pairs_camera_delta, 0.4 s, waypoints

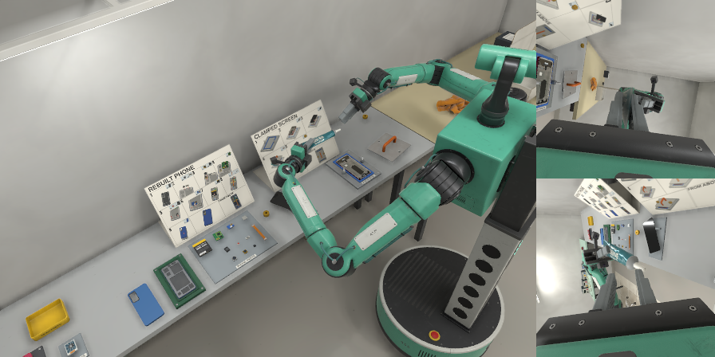R 301 -240 1629, -67 74 12, 43 24 87, 30. L 171 -141 1617, 53 -63 56, -8 -70 -71, 10. Base. Camera 1357, -9 -70 -71

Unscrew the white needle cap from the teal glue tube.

R: position x=+10 y=+0 z=+9 rotation rx=-24.8 ry=+14.5 rz=+7.4 | L: position x=+0 y=+0 z=+0 rotation rx=+0.2 ry=+0.1 rz=-0.1 grip=-3 | base forward=+0 left=+0 turn_left=+0.0
